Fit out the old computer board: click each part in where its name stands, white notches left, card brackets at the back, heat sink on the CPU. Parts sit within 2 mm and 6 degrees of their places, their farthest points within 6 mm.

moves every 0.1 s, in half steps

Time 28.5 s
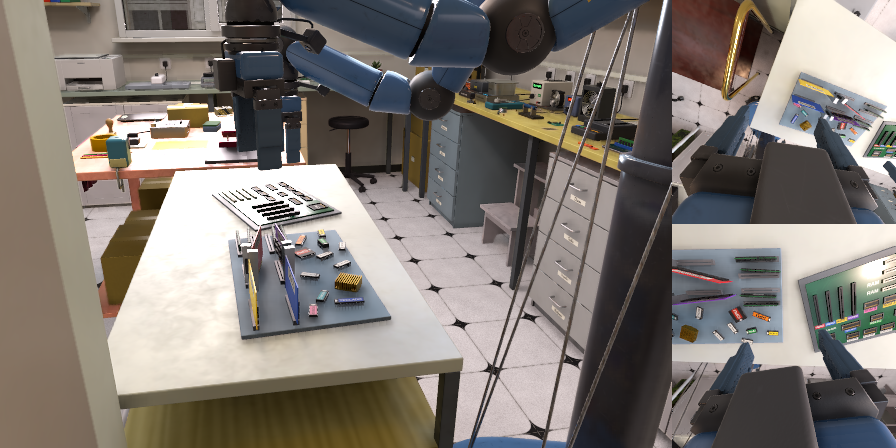C521 R474568533500600500460500592094e549533518 L477539417500600500460500592094e554500414

hold
B500498500
B500492500
B499483500
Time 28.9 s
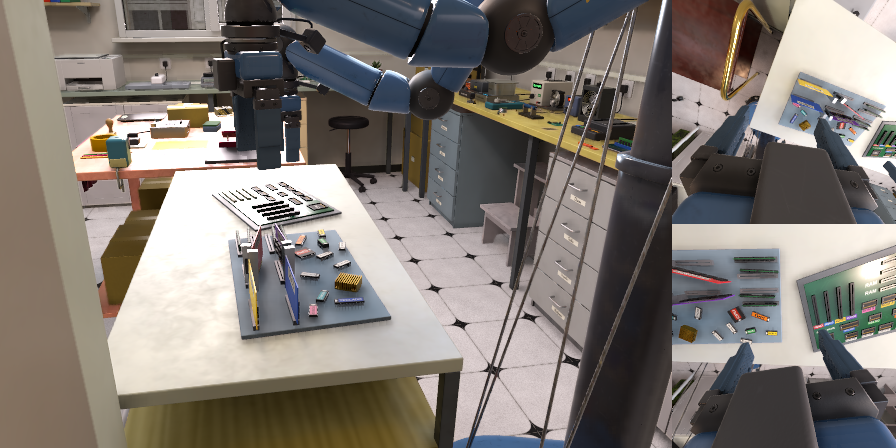C521 R474567534500600500460500592094e549533519 L476539418500600500460500592094e553500415

B498475500
B498467500
B498461500
B498456500
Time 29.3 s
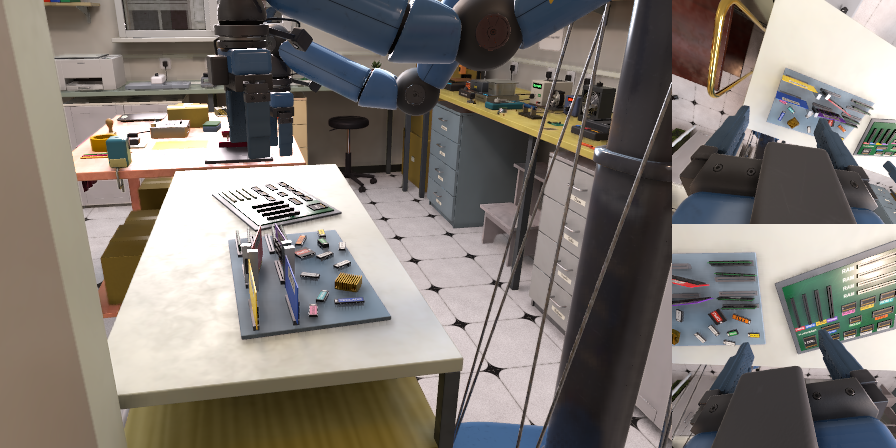C521 R468568549500600500460500592094e544533532 L471539433500600500460500592094e549500428

B497453500
B497451501
B497450501
B497450500
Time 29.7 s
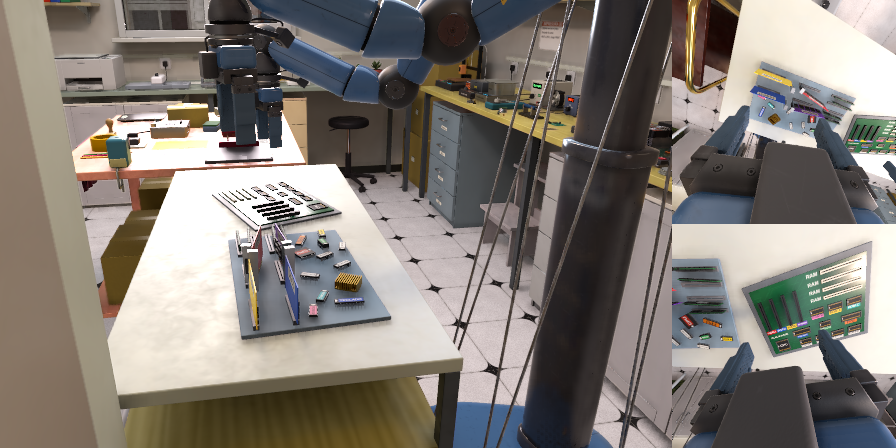C521 R461568570500600500460500592094e537533553 L463539454500600500460500592094e541500449

B497451500
B497454500
B498459500
B498464500
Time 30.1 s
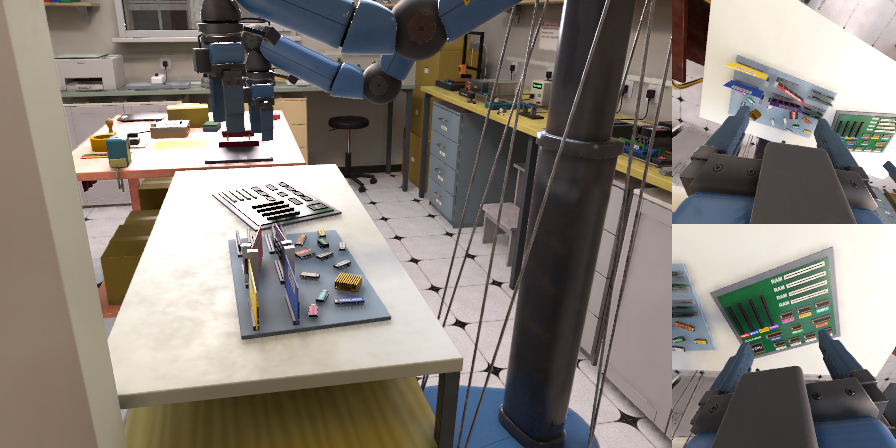C521 R454568589500600500460500592094e530533572 L456539474500600500460500592094e534500468

B498470500
B499478500
R503496495 B500486500
B500494500
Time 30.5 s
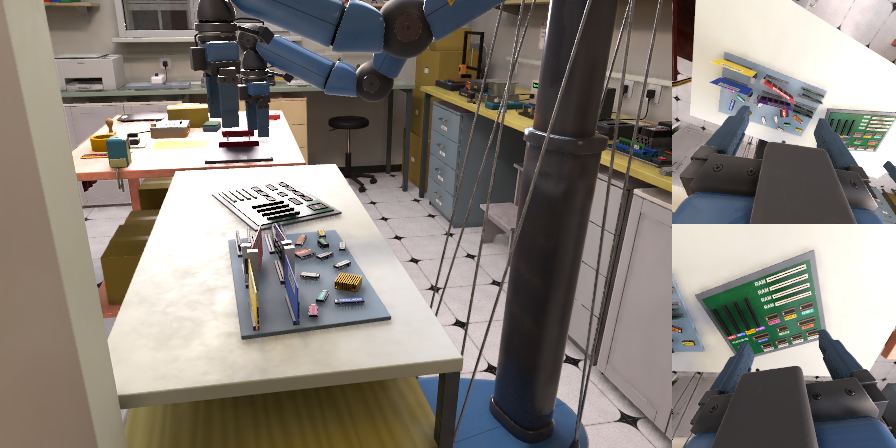C521 R451568598500600500460500592094e526533582 L453539482500600500460500592094e531500478

hold
hold
hold
L502498501
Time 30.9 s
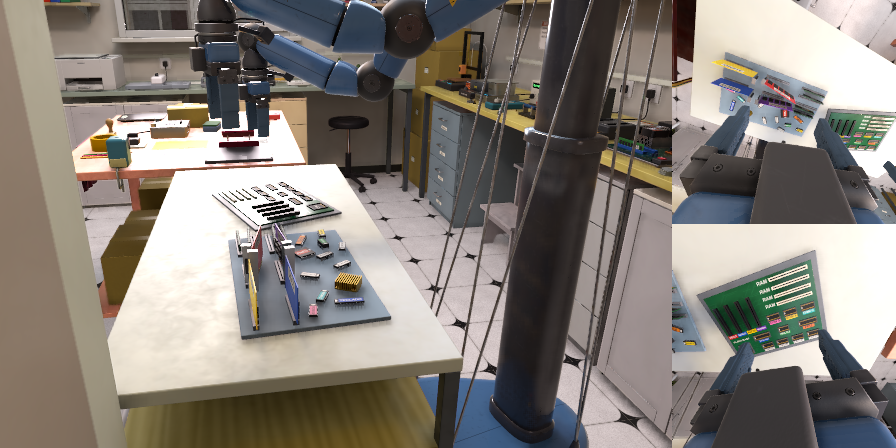C521 R451568596500600500460500592094e526533582 L453539480500600500460500592094e531500478

hold
hold
hold
hold
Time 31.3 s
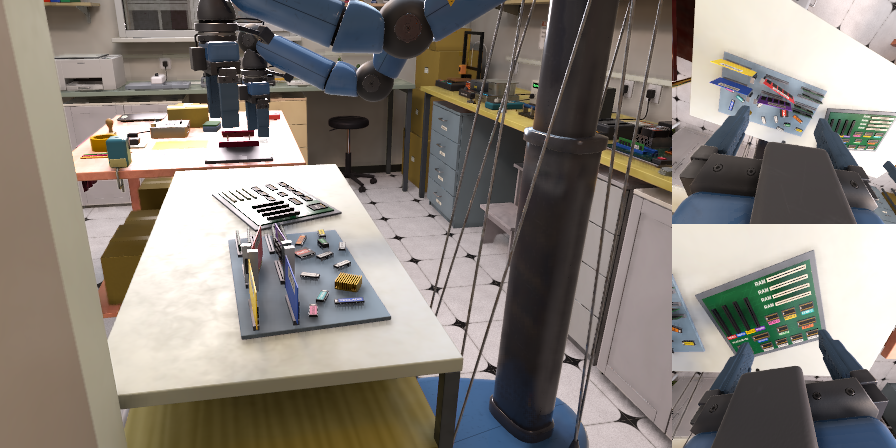C521 R451568597500600500460500592094e526533582 L453539481500600500460500592094e531500478

hold
R502498489501496503460 L505506484500498500500
R502500478500490504460 L511514471500494500500
R501506456501480503460 L520526449500490500500
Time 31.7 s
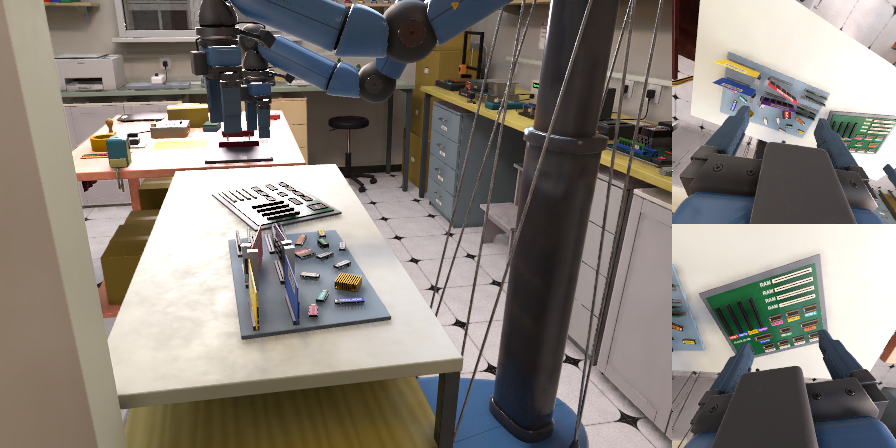C521 R451568593498600500455499589094e527533581 L455541477500600500458500591094e532502477

R501512437502470501500 L527536430500488500500
R503516424500464500500 L536542416500484500500
R503518419500462500460 L542542413500482500500
R503520419500462500460 L548542415500482500500
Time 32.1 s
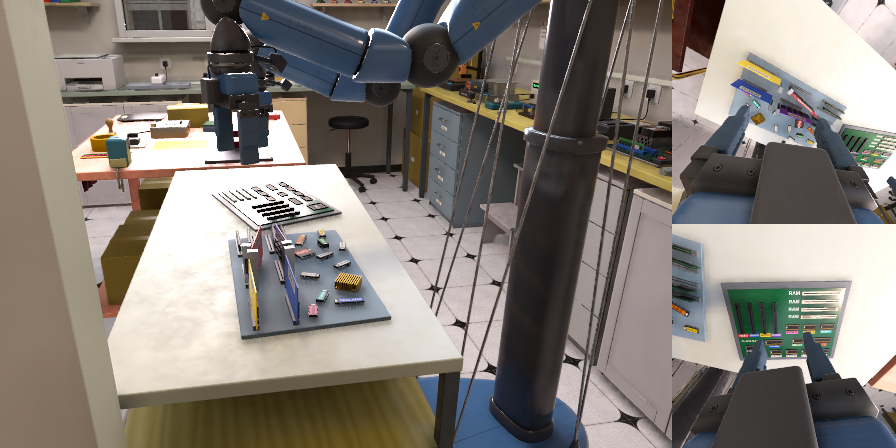C521 R451571579498600500435498576054e529535576 L462549461500600500448500586094e539511469

R505522420500464500460 L554542418500482500500
R506524422500464500460 L559540421500482500500
R504524422500462500460 L563538426499482502500
R504524422500462500470 L568538429499482502500
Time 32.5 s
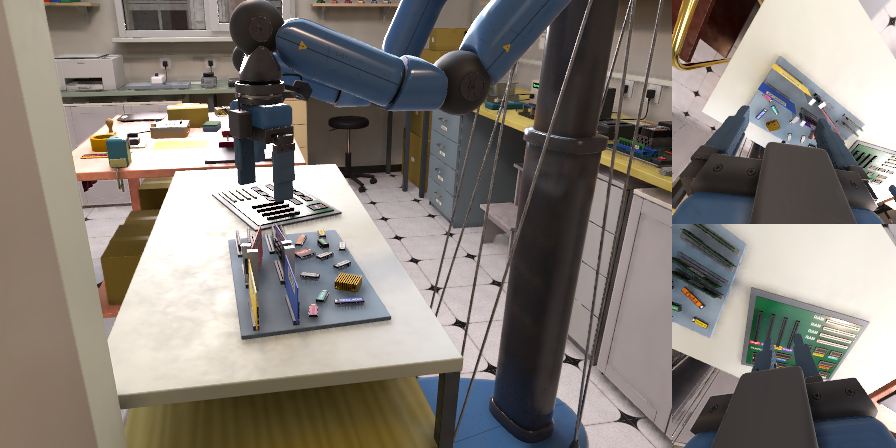C521 R452577559498600501414498551021e531535570 L476560441499600500435499576094e550520461

R502522421499464502500 L571538431498482499500
R505524420497464501500 L575536433498482499500
R505524420498462499500 L579534438500480500500
R504526422500462500500 L584532444500480500500
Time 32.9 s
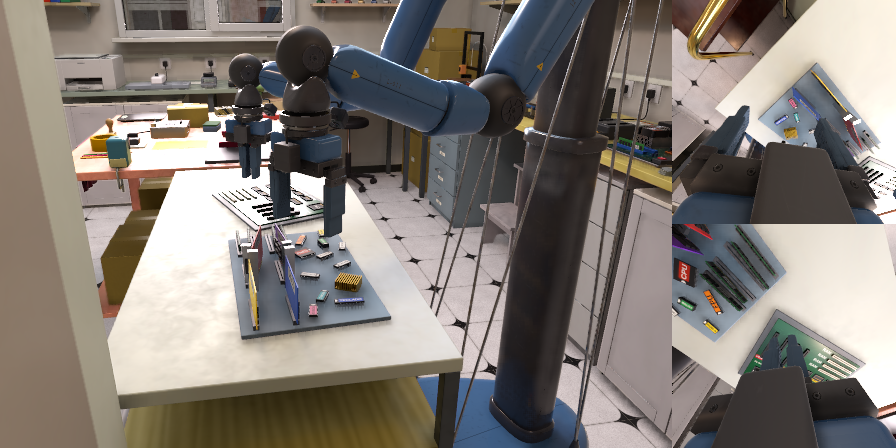C521 R453583541499600500403499525013e530535565 L493568427499600500425499566094e563528458

R504526422500462500500 L587530448500480500500
R504526422501464498500 L591528453498480499500
R504526425501466498500 L594526459498480499500
R504524434499468497500 L597526466501480498500
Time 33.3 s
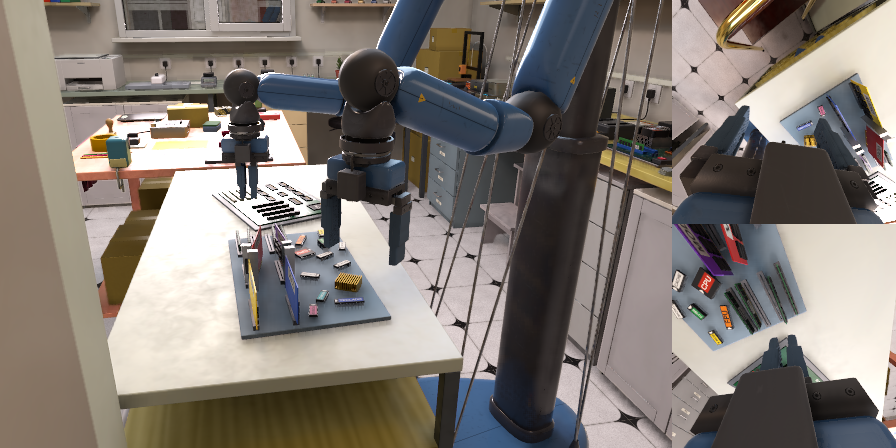C521 R454589524500600501400500497013e527532558 L514574417499600499415499553094e578535458

R502522444498474499500 L598524472501480498500
R500518458499480502500 L601520478498478499500
R503514473500486500500 L604516485498478499500
R502506485500492500500 L606512493500478500500
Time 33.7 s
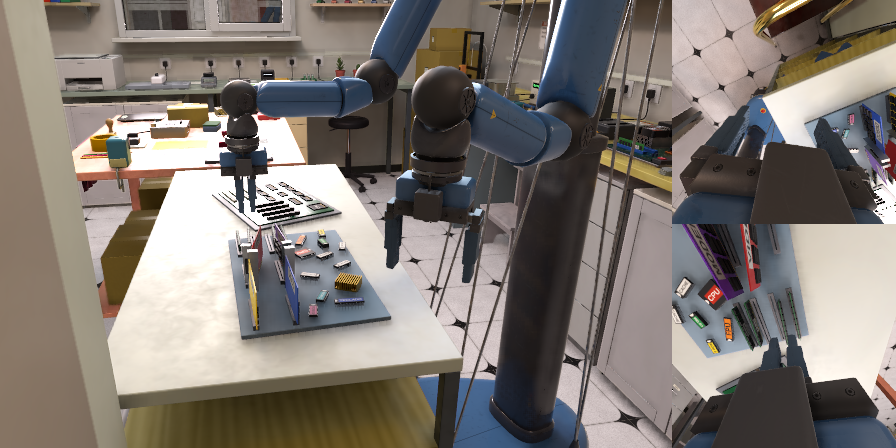C521 R455593516500600501401500483013e525530554 L537578412499600499408499539094e593540463

R500502493 L602510500500478500500
L587506505498480499500
L571504507498484499500
L548502506501488498500
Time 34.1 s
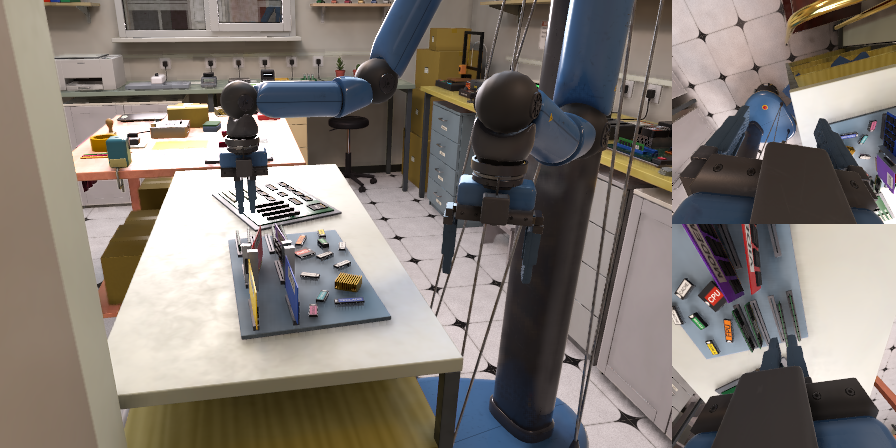C521 R454593515500600500402500483013e525530553 L554579413498600499404499526094e604542473

L528500504501494498500
L520500503498496499500
L515502502498496499500
L508500503
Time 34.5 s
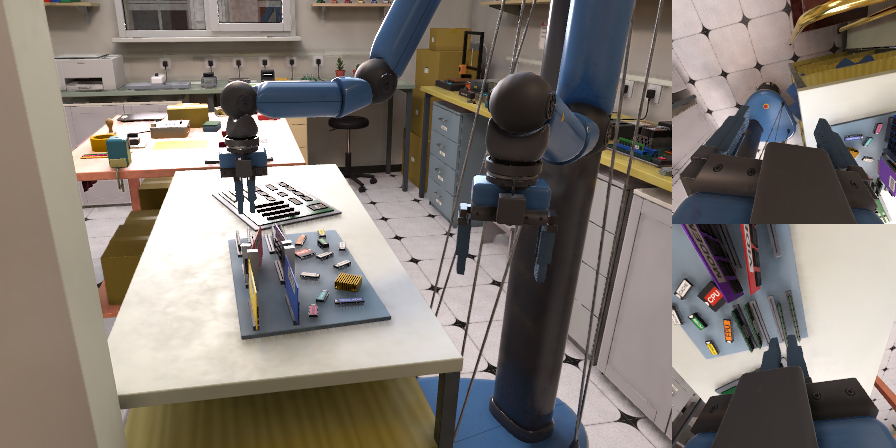C521 R454593515500600500401500483013e525530553 L559580414499600498402500522094e607542476

hold
hold
hold
R500506500 L500504500
R500518500e502518501 L500518500e498518499
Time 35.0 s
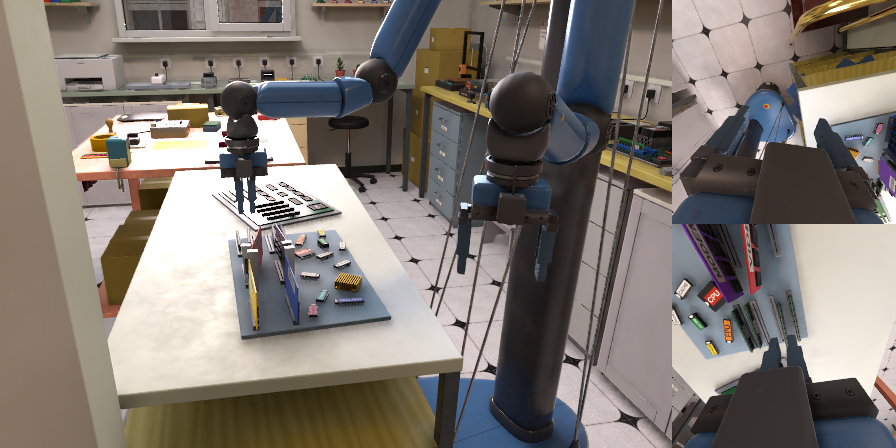C521 R454594515500600500401500483013e525530553 L559580414499600498402500522094e607542476

R500532500e502538501 L500534500e498536499
R502540501e502546501 L500540500e498544499
R500538500e502542501 L500536500e498540499
R500526500e500528500 L500526500e498528499
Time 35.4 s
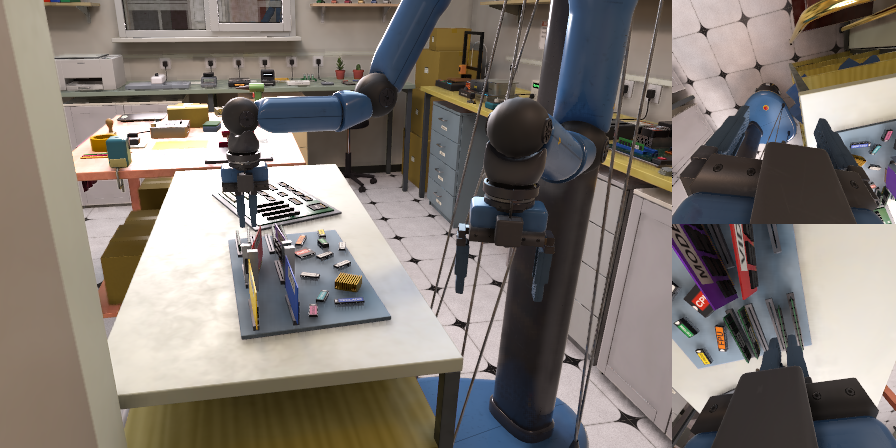C521 R455602515500600500401500483013e525538553 L559588414499600499402500522094e607550476

hold
hold
hold
hold
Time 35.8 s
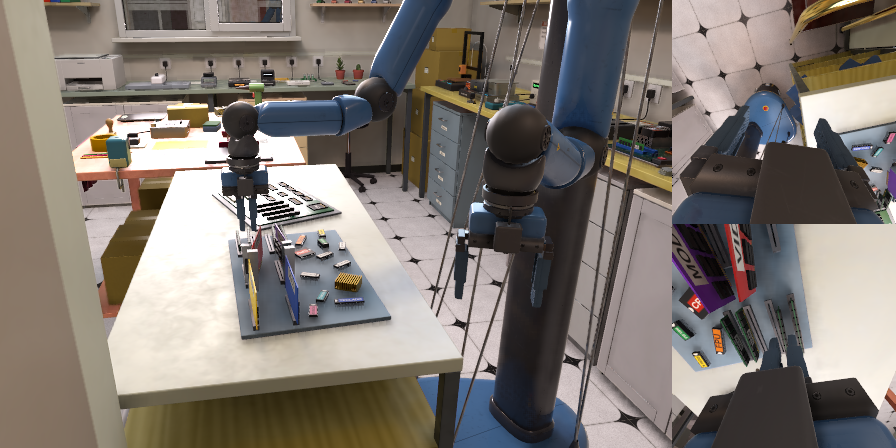C521 R455603515500600500401500483013e525540553 L559589414499600498402500522094e607552476

hold
R501512498
R501522498
R500524500
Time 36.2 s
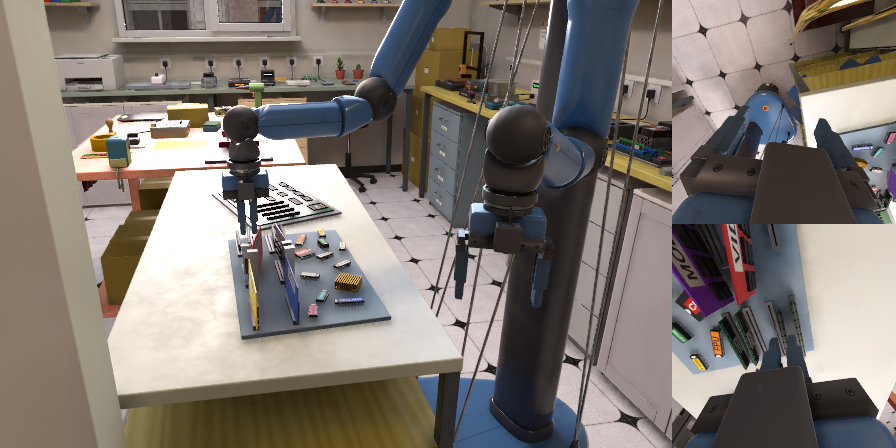C521 R455606515500600500401500483013e525540553 L559590414499600498402500522094e607552476

R500520500
R500514500
R500510500
hold
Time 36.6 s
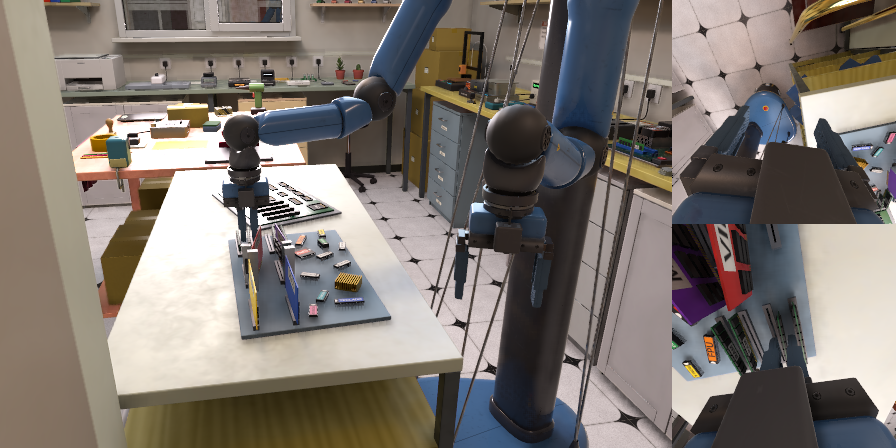C521 R455610515500600500401500483013e524539553 L559590414499600498402500522094e607551476

hold
R500500500498500499487
hold
hold
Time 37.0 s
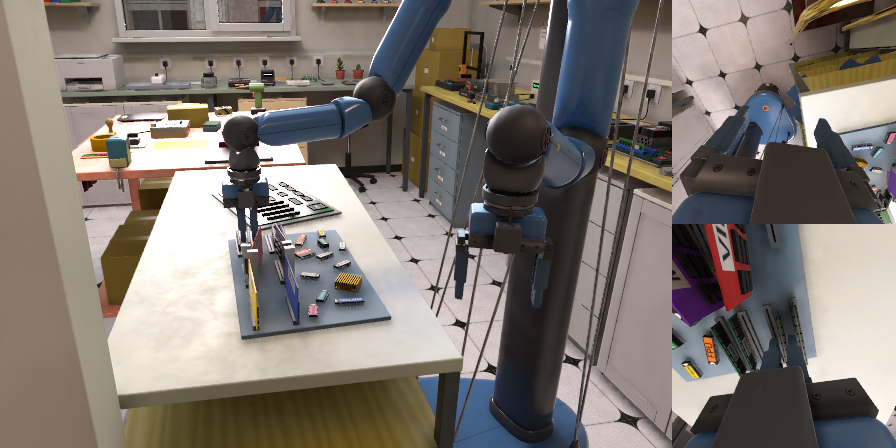C521 R455610515501600500401501483012e524539553 L559590414499600498402500522094e607551476

hold
hold
hold
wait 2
R500484500
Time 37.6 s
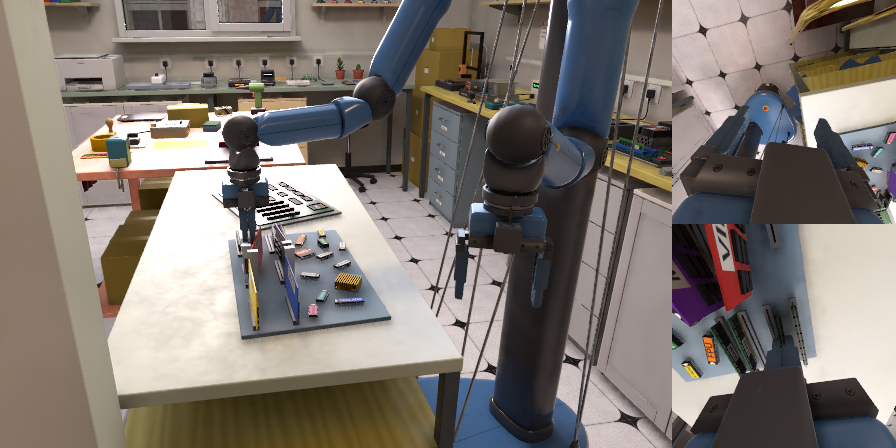C521 R455610515501600500401500483004e524539553 L559590414499600498402500522094e607551476

R501468503
R498456518
R494454536
R488470565500500500500
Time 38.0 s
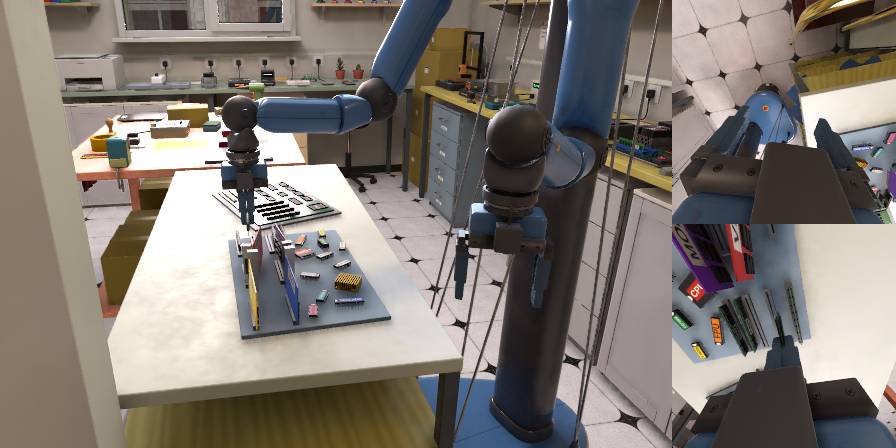C521 R453600521500600499402500483004e525540555 L559590414499600499402500522094e607551476

R482486590500498500500
R480494603500494500500
R480498608502490501500
R478498607502482501500
